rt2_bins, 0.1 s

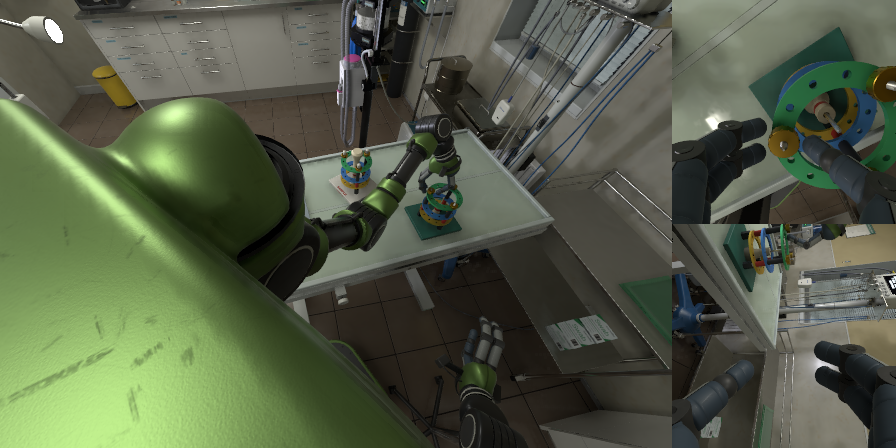R 408 -72 197, 90 40 -17, 16 7 99, 49, tips 0 -34 145, 12 33 146, -12 33 146. L 691 296 170, 0 1 -100, 50 -86 -1, 29, tips 0 24 145, 12 -23 147, -12 -22 146. Base. Head 52 57. Camera 77 56 812, 34 43 -84, 79 -62 0

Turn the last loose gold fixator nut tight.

0 128 128 128 128 128 128 155 128 128 128 128 128 128 128 128 128 128 128 128 127 127 170 218 128 129 128 128 125 128 128 126 128 128 128 128 128 128
